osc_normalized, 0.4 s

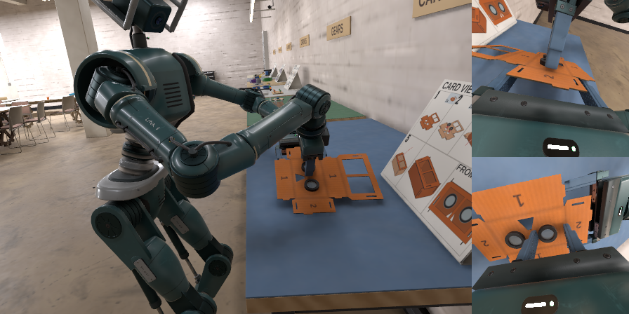R 486 -84 83, -6 52 -85, -12 85 52, 50. L 477 -47 71, 13 -93 -33, -99 -14 0, 110. Base. Camera 460 -893 357, -19 94 -29, 98 17 -9

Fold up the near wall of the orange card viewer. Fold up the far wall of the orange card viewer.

[-0.012, 0.084, -0.222, -0.054, -0.003, 0.012, 0.08, 0.001, 0.020, -0.081, -0.034, -0.002, -0.001, -1.00, 0.000, 0.000, 0.000]
